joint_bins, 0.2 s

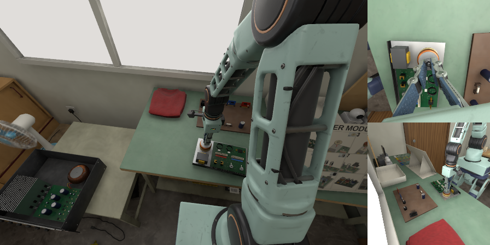R joints -9 27 3 127 -3 27 96, 401 79 71, 0 0 -100, 99 16 0, 13. Torso joints 366. Base. Camera -5 143 696, 62 7 -78, 11 -99 0

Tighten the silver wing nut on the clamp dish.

123 128 122 128 136 129 147 0 128 128 128 128
